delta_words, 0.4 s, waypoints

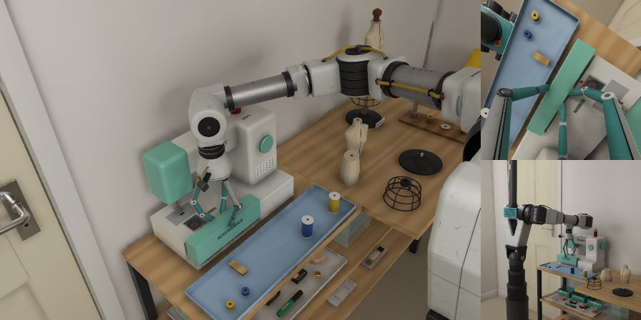R -95 757 782, 2 100 -2, -71 2 70, 38, tips 0 -32 199, 16 15 198, -16 15 198. Base. Camera 1592, -4 59 80, 100 6 0

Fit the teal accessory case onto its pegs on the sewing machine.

R left 6 down 2 away 10 tipaway 0 close 15t500518496i489488496m510489496 B500500500
